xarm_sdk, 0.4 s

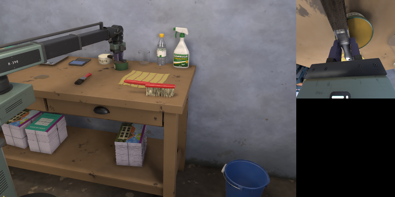R 805 -298 960, 0 1 -100, 88 -47 -1, 27. Base. Camera -808 -958 1525, 86 24 -45, 27 -96 -2
arm.set_servo_cartesian([805.3, -298.3, 960.0, -179.7, -0.3, 61.9])
arm.set_gripper_position(241)
base.move(0.0, 0.0, 0.0)

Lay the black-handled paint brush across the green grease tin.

arm.set_servo_cartesian([814.9, -332.3, 960.0, -180.2, -0.2, 60.4])
arm.set_gripper_position(0)
